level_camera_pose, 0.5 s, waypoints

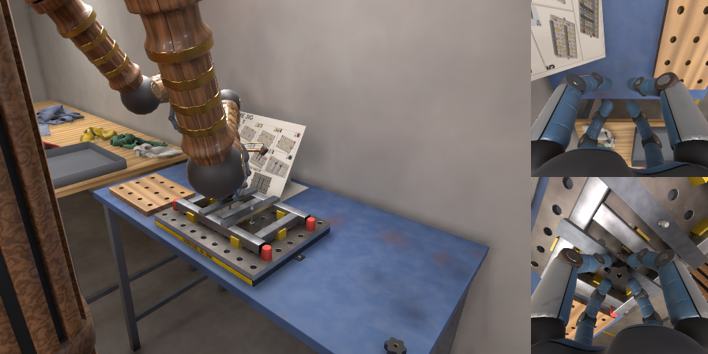R -110 492 1019, 0 100 0, -75 0 -66, 46, tips 0 -33 179, 32 0 179, 0 33 179, -34 0 178. L -308 397 1414, 0 100 0, 5 0 -100, 42, tips 0 31 179, 31 0 179, 0 -30 179, -31 0 179. Base. Camera 1454, 0 39 92, 100 -1 0
R473623505500600500425500434046t500500500i500500500m500500500r500500500 L423599604500600500505500400042t500500500i500500500m500500500r500500500 B500500500

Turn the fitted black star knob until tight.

R473623505500600500483500401032t500507500i491500500m500493500r507500500
